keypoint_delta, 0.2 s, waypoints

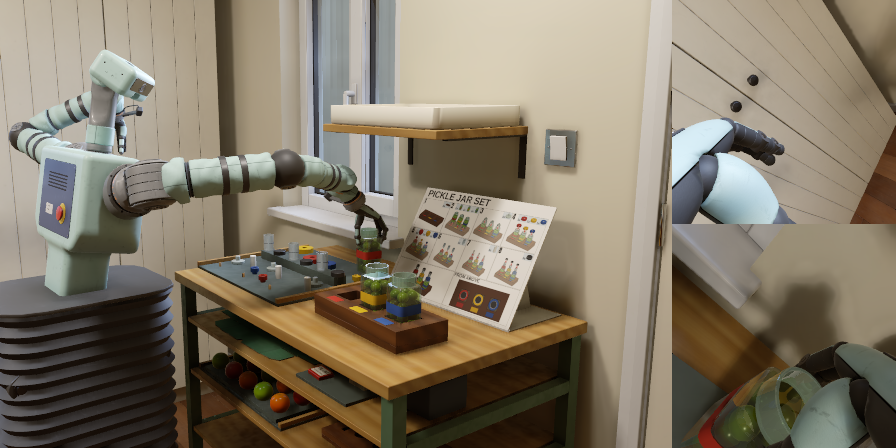R 92 414 1872, 0 100 -1, 90 0 44, 52, tips 13 7 105, 18 72 106, 3 72 105. L -684 180 2164, 0 100 -1, 25 -1 -97, 81, tips 13 10 103, 18 -89 104, 3 -90 105. Base. Camera 525, 0 19 98, 100 1 0

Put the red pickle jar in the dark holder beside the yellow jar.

R498465492513500507487499495t502527495i500482498m500489498 L499500500501500499501500499 B500500500
